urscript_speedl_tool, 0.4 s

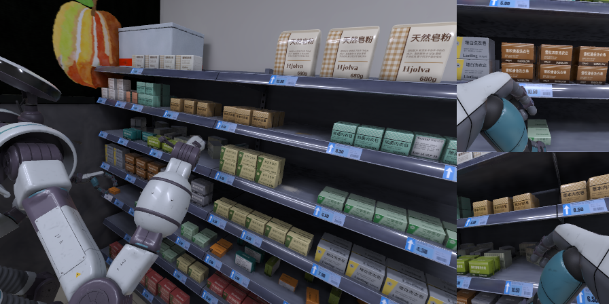R -154 290 976, -36 60 71, 53 -49 69, 74, tips 22 11 153, 30 105 155, 6 106 154. L -681 667 1343, 71 70 7, -31 40 -86, 51, tips 22 -22 153, 29 -93 154, 6 -94 154. Base. Camera 1501, 3 26 96, 100 -10 0

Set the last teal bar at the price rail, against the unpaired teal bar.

speedl(in_tool([0.000, 0.000, 0.000, 0.00, 0.00, 0.00]), a=5) # right
rq_move(95) # right
set_thumb([0.000, 0.000, 0.000]) # right
set_index([0.000, 0.000, 0.000]) # right
set_middle([0.000, 0.000, 0.000]) # right
speedl(in_tool([0.000, 0.001, 0.000, 0.00, 0.00, 0.00]), a=5) # left
rq_move(145) # left
set_thumb([0.000, 0.000, 0.000]) # left
set_index([0.000, 0.000, 0.000]) # left
set_middle([0.000, 0.000, 0.000]) # left
set_base([-0.010, 0.133, 0.000])
